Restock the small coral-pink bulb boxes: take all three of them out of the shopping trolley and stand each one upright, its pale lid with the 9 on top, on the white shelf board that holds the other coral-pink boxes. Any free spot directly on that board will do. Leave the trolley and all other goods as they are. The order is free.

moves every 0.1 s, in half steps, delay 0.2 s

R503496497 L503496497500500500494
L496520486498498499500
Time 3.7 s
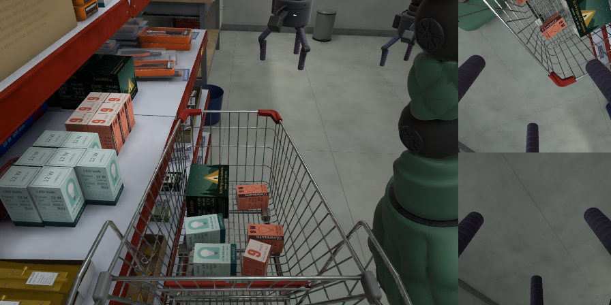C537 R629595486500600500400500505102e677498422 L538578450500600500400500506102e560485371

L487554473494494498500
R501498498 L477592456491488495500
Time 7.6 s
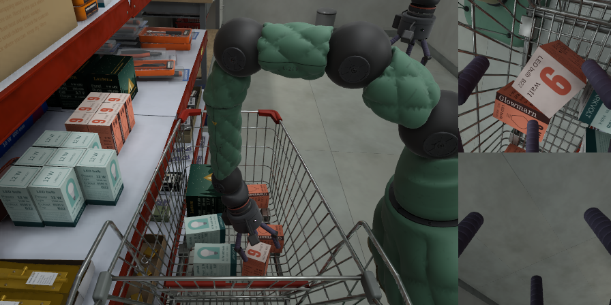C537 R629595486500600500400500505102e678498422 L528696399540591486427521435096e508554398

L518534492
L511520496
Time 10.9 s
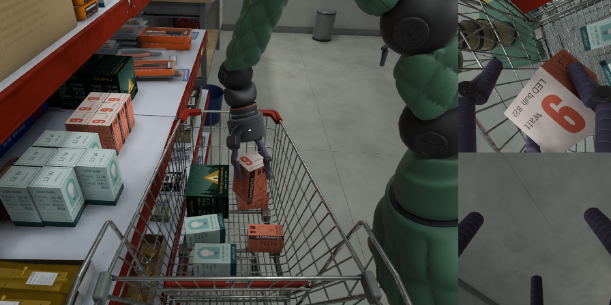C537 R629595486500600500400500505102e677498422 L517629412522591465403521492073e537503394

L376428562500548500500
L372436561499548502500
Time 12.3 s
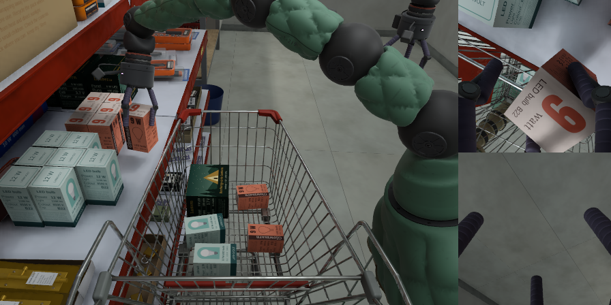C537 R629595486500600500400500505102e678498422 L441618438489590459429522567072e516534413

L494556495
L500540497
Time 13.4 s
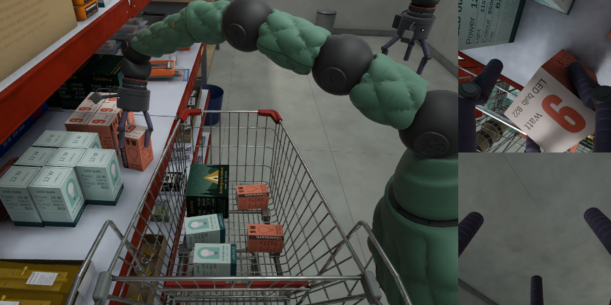C537 R629595486500600500400500505102e678498422 L437633437488591460430521568073e512546415

hold
L504478501
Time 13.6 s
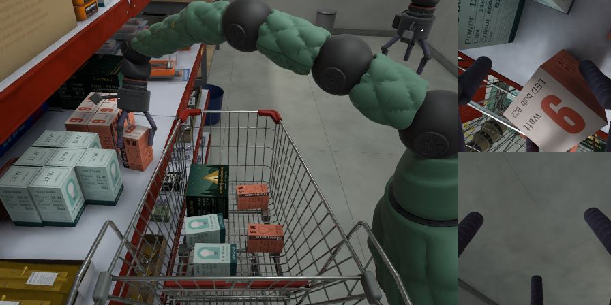C537 R629595486500600500400500505102e678498422 L437633437488591459430521568096e512546415

L506446511
L508410521
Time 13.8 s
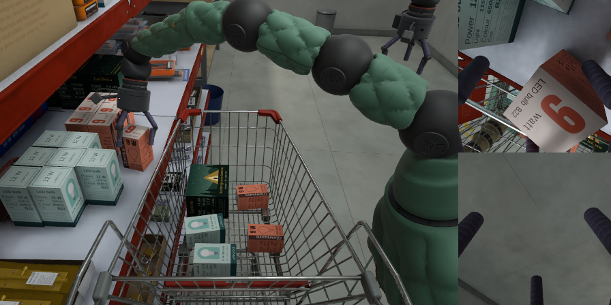C537 R629595486500600500400500505102e678498422 L437633437488591459430521568096e512546415

L512388526
L513402522
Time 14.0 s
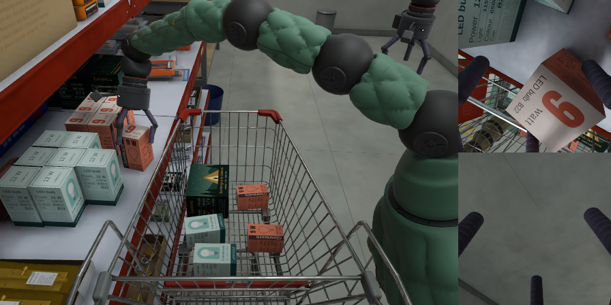C537 R629595486500600500400500505102e678498422 L437628439488591459430521568096e513543415

L508440512
hold
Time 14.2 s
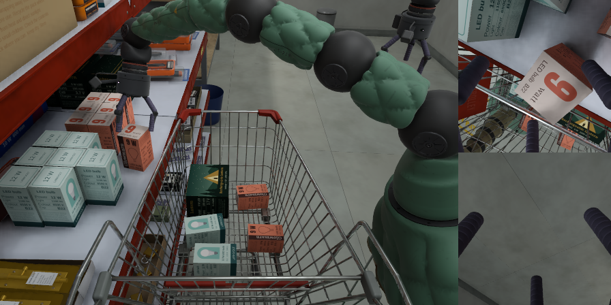C537 R629595486500600500400500505102e678498422 L438618441487591460430521568096e515539415

hold
hold
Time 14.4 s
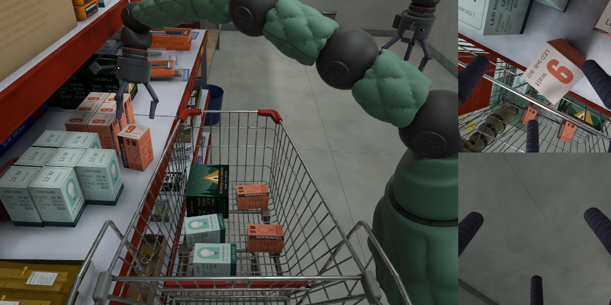C537 R629595486500600500400500505102e678498422 L438614443487591460430521568096e515539416

hold
hold
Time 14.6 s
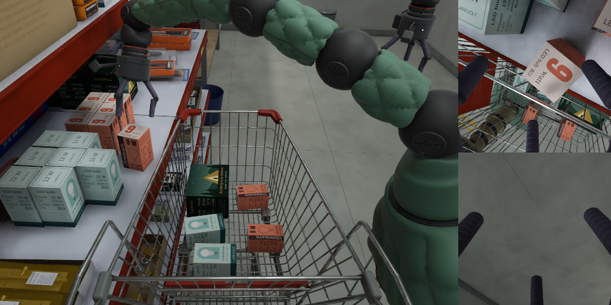C537 R629595486500600500400500505102e678498422 L438614443488591459430521568096e515539416

hold
L504496495
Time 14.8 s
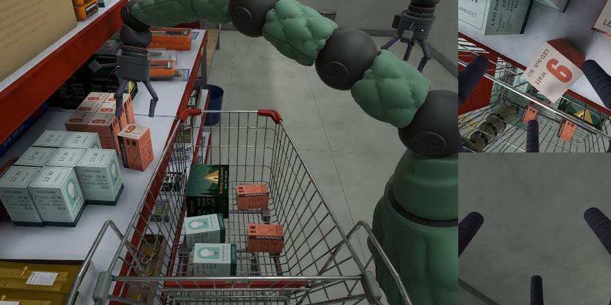C537 R629595486500600500400500505102e678498422 L438614443488591459430521568096e515539416

hold
hold
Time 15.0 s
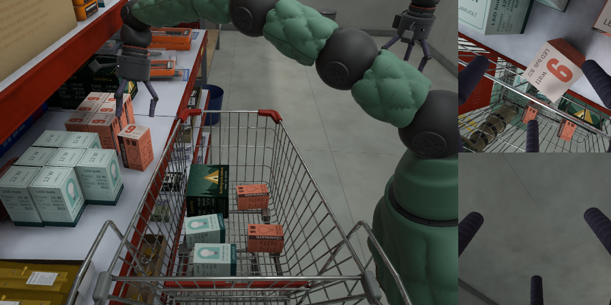C537 R629595486500600500400500505102e678498422 L438614443488591459430521568096e515539416

hold
L537480500503496497500
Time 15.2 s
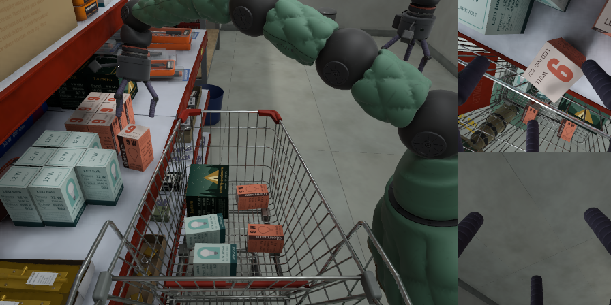C537 R629595486500600500400500505102e678498422 L438614442488591459430521568096e515539416

L574468504505490494500
L614468504508484491500
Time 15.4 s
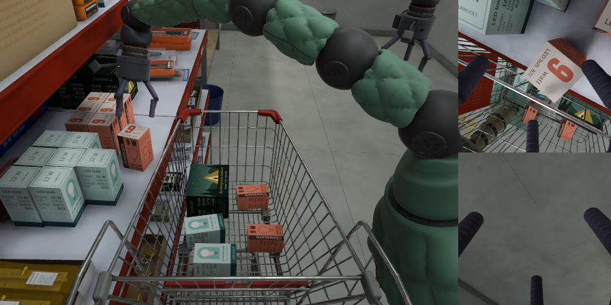C537 R629595486500600500400500505102e678498422 L439614442488591459430521568096e515539416

L636486500509480489500
L647510496511476488500
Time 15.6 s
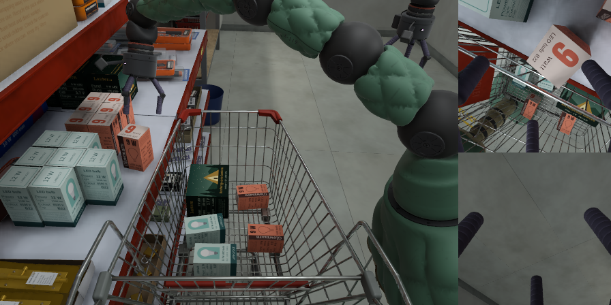C537 R629595486500600500400500505102e678498422 L446611443491591461428521566096e517533414

L648526492512472486500
L644542488513468485500
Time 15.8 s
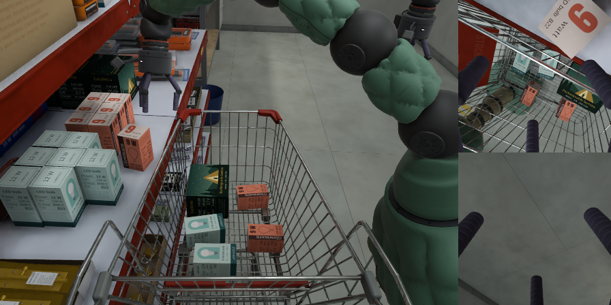C537 R629595486500600500400500505102e678498422 L458610443496593463424521562096e521525412

L639554484515466486500
L631568482515462486500
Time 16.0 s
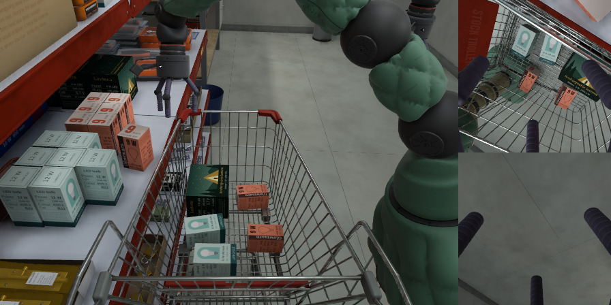C537 R629595486500600500400500505102e678498422 L474614442504594467419522554096e527516407

L623580481516462488500
L613592477515460489500e496496489
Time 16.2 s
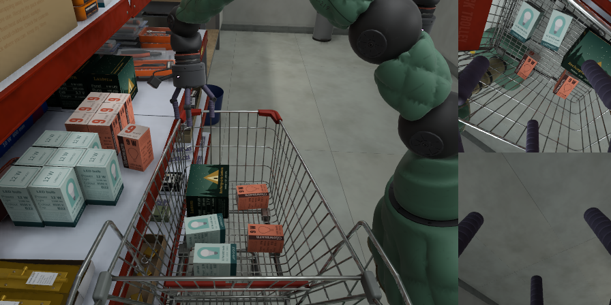C537 R629595486500600500400500505102e678498422 L483618441509595471416523549096e528514406

L602600475514460491500
L593608473514460493500
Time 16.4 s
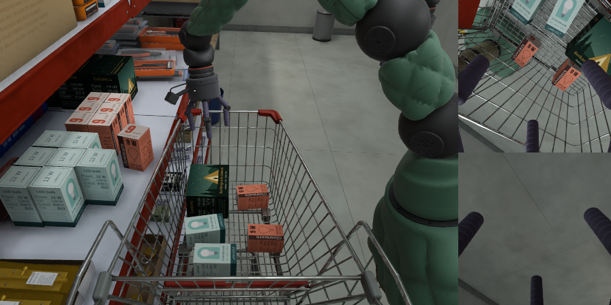C537 R629595486500600500400500505102e678498422 L493626440515596477411524539096e530512404

L585612473514460493500
L579616471512462495500
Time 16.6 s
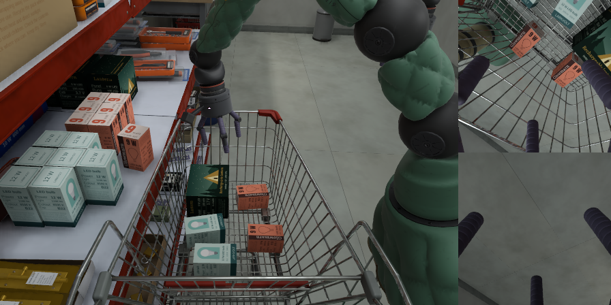C537 R629595486500600500400500505102e678498422 L504638437521596484407525527096e528513403

L572620470511464496500
L567624469510470498500
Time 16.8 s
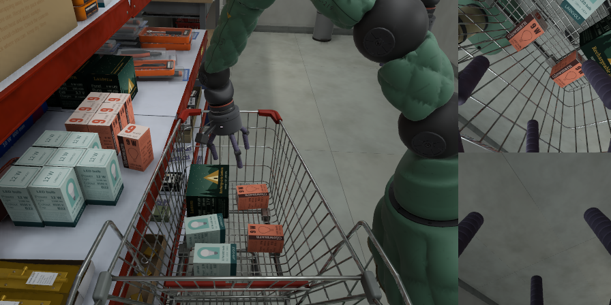C537 R629595486500600500400500505102e678498422 L511649435525597491405526516096e526516403

L563626470508476499500
L556626472
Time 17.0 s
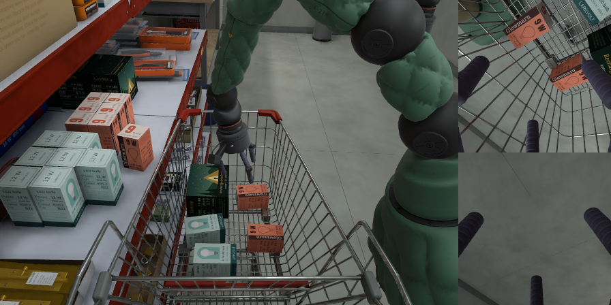C537 R629595486500600500400500505102e678498422 L517660433526596496404526507096e523522404

L549624474
L537618479
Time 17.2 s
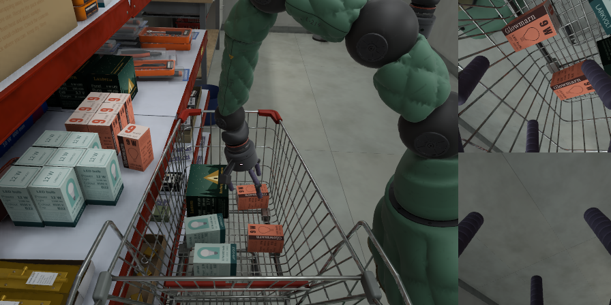C537 R629595486500600500400500505102e678498422 L521669431527596499404527503096e521525405

L527608484
L516596490
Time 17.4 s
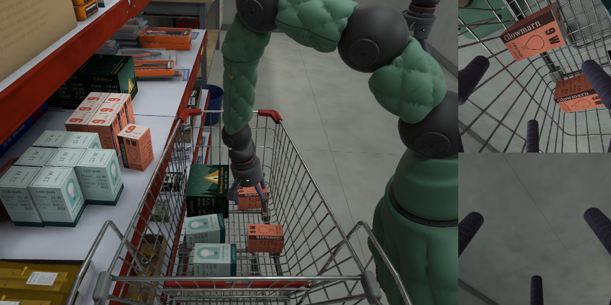C537 R629595486500600500400500505102e678498422 L526683428527596500404527502096e516539408

L511580494
L505550497
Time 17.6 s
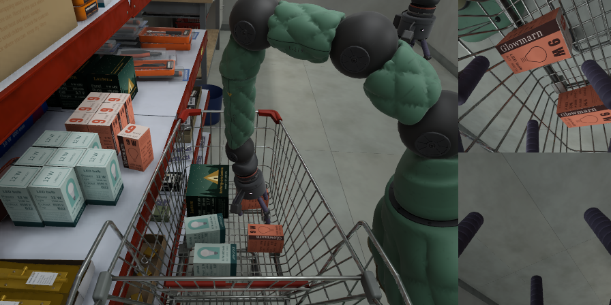C537 R629595486500600500400500505102e678498422 L528692427527596500404527502096e514548410

hold
hold
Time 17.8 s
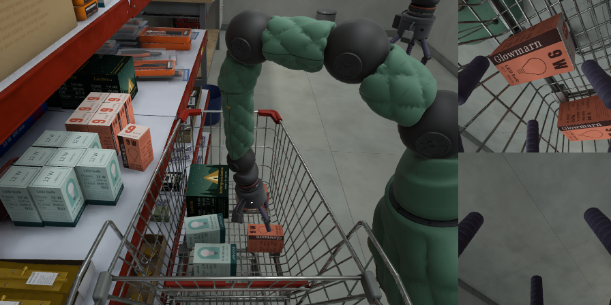C537 R629595486500600500400500505102e678498422 L528697427527596500404527502096e513551411

hold
hold
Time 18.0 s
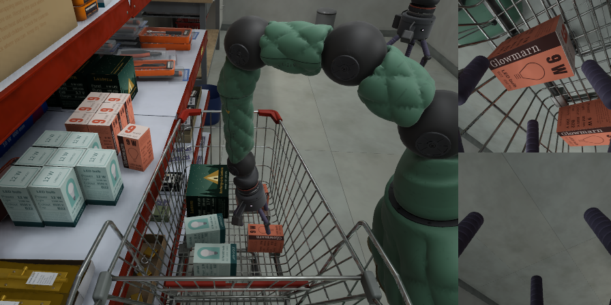C537 R629595486500600500400500505102e678498422 L528699427526597500404526502096e513554411

L501498498
L500508497
L500526497499498502500
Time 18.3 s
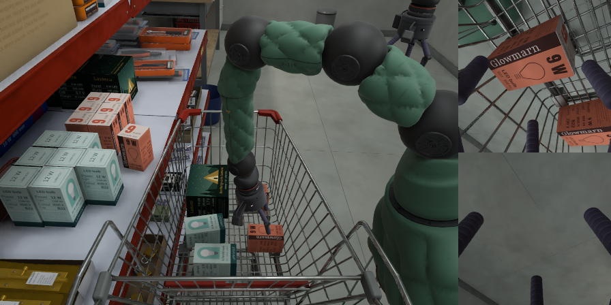C537 R629595486500600500400500505102e678498422 L528699427526597500404526502096e513554411

L498546499
L498562499
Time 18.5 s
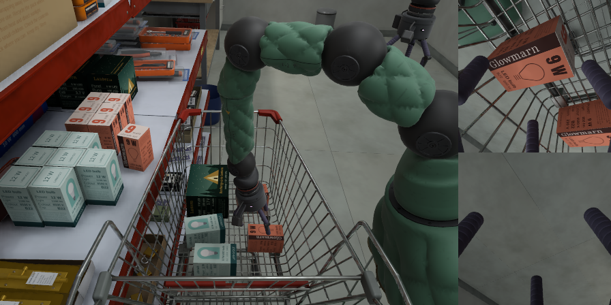C537 R629595486500600500400500505102e678498422 L528701427526597500403526502096e513556411

L498566499
L501564498
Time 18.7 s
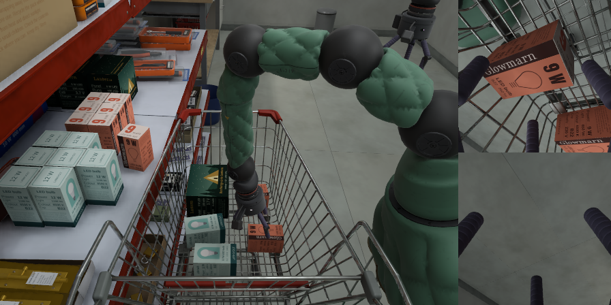C537 R629595486500600500400500505102e678498422 L528706427526597499403526501096e512561412

L501554498
L501544498
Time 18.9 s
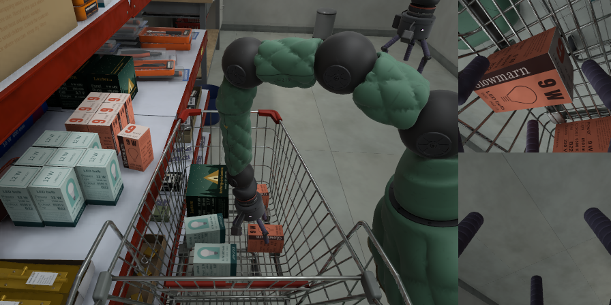C537 R629595486500600500400500505102e678498422 L528711427526597499403526501096e512564413

L501530498
L501516498
